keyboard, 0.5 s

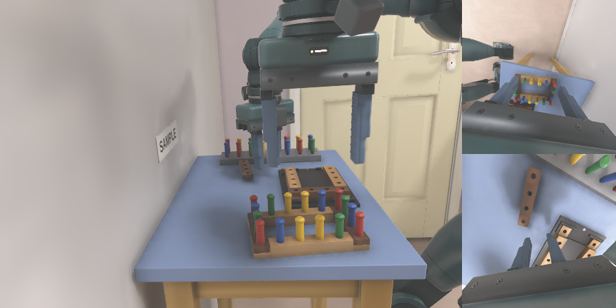R 59 215 648, 0 100 -1, 83 0 55, 31. L 84 110 351, 0 100 0, -100 0 7, 80. Base. Camera 1001, -2 29 96, 100 7 0

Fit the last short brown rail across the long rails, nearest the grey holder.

R> a30 f1 w40 e20
